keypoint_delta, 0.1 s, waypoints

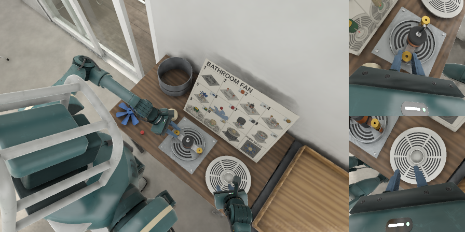R 164 966 86, -5 88 46, 100 0 9, 37. L -29 997 335, 60 77 -24, -37 0 -93, 25. Base. Camera 1051, -3 92 38, 100 4 0

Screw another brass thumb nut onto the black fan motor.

R499500500501500500501500501 L499506501511498521493498475 B500500500
